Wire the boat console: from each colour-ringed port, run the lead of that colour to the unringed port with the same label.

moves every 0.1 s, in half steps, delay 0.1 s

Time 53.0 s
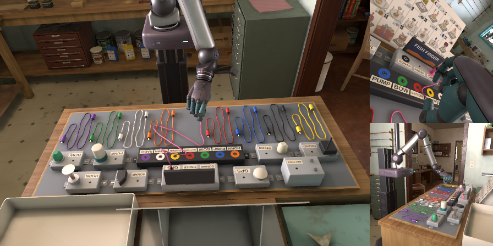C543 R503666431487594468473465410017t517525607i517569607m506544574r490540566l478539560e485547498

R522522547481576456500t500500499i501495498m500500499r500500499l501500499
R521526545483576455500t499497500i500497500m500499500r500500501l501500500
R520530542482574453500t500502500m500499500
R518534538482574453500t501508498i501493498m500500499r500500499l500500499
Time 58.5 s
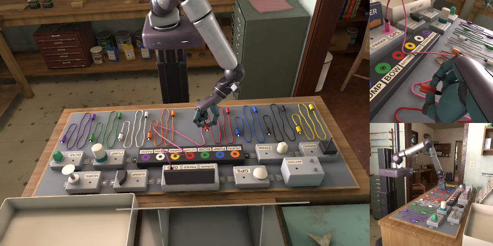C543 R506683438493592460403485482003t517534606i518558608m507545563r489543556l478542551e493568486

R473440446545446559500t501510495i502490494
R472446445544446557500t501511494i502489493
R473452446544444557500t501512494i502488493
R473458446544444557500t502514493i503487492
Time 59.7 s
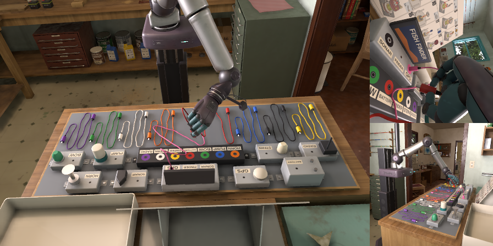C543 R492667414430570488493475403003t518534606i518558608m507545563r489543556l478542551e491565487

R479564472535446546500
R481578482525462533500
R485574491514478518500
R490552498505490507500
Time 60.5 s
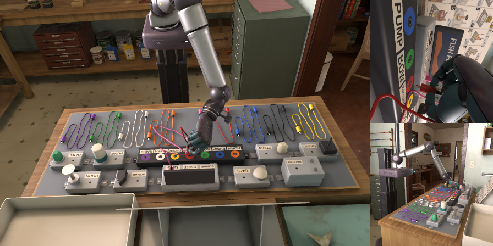C543 R488681408419554477525497403003t517534606i518558608m507545563r489543556l478542551e493575483

R499506503t501507497
R501510502
R501514502i502492496
R499512503
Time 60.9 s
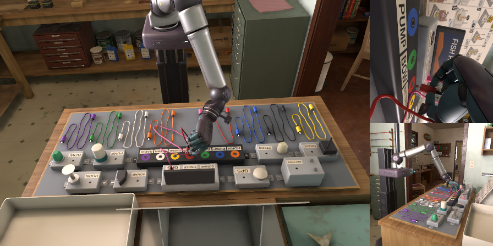C543 R488682408419554477525497403003t518534606i518558608m507545563r490543556l478542551e493576483

R498510501t501508496
R498508501i501491495
R499506503
R500506504t501509496
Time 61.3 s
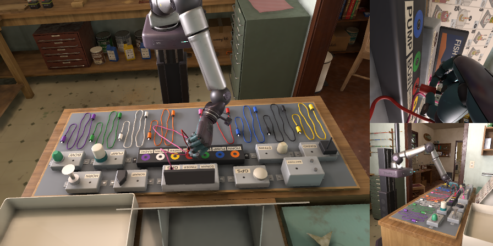C543 R488684408419554477525497403003t517534606i519558608m507545563r490543556l478542551e493578482

R502504506i502490495
R504504505t501511495i502489494
R504504505t502512494i503488493
R504504505t502514493i503486492
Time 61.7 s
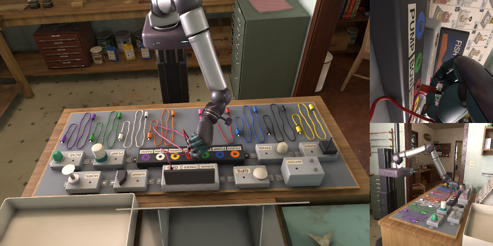C543 R489684409419554477525496403003t517534606i518558608m507545563r490543556l478542551e494578482

hold
hold
Ri502485491
Rt503512494i503487492
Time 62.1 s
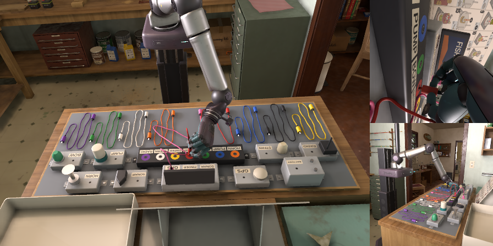C543 R489685409419554477525497403003t516534606i518558609m507545563r490543556l478542551e494579482

Rt503508496i502491494
Rt503507497i502492495
Rt503510496i502489494
R497502503t503512494i503487492
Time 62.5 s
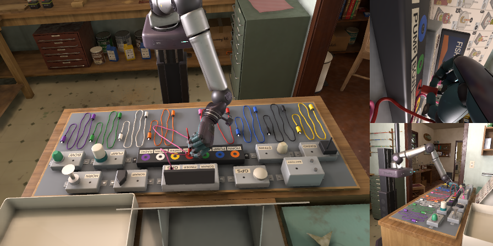C543 R489685409419554477525497403003t516534606i519558609m507545563r490543556l478542551e494579482

R495504504
R495508504t503514493i503486491
R495512504t503516492i504484490
R495516504t503518490i504482488
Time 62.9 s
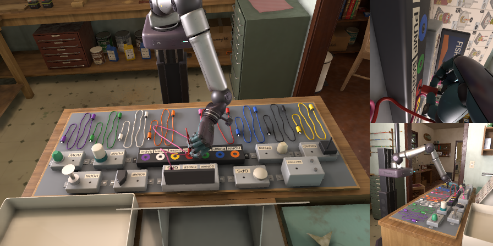C543 R489685409419554477525496403003t516534606i518558609m507545563r490543556l478542551e494579482

R496518506t504520488i505480486
R496520506t504522486i505478484
R499522507t506524485i506476482
R499524507t506524485
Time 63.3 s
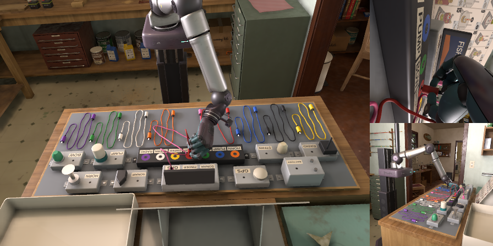C543 R489687409419554477525496403002t515535606i518558609m507545563r490543556l478542551e494580482

R499524509
R502524510
R502526510
R498498501500500500500
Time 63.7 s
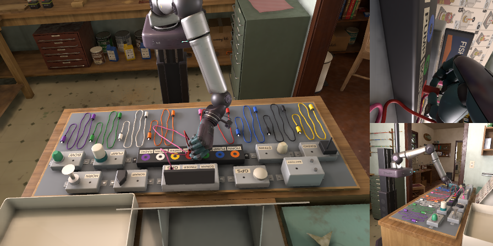C543 R489688409419553477525495403002t514535606i518558609m507545563r490543556l478542551e495582481

hold
hold
hold
hold
hold
